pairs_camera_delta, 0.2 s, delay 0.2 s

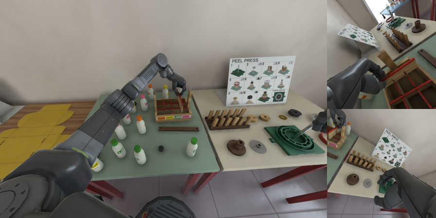R 412 66 268, 2 72 69, 26 -67 69, 36, tips 15 21 124, 24 72 125, 6 73 125, -10 40 66, -21 39 59. L 96 -92 673, 8 76 64, -100 9 2, 0, tips 15 -39 124, 24 -54 125, 7 -54 125, -10 -42 57, -22 -41 52. Base. Camera 513, -2 -72 -69

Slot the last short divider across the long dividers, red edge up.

R: position x=+0 y=+0 z=+0 thumb thumb_x=+0 thumb_y=+0 thumb_z=+0 index index_x=+0 index_y=-1 index_z=+0 middle middle_x=+0 middle_y=+0 middle_z=+0 ring ring_x=+0 ring_y=+0 ring_z=+0 little little_x=+1 little_y=+0 little_z=+0 | L: position x=+1 y=+5 z=+3 rotation rx=+2.1 ry=-0.2 rz=+0.2 grip=-1 thumb thumb_x=+1 thumb_y=-8 thumb_z=-3 index index_x=-1 index_y=+3 index_z=-1 middle middle_x=+0 middle_y=+4 middle_z=-2 ring ring_x=+0 ring_y=+0 ring_z=+0 little little_x=+0 little_y=+0 little_z=+0 | base forward=+0 left=+0 turn_left=+0.0
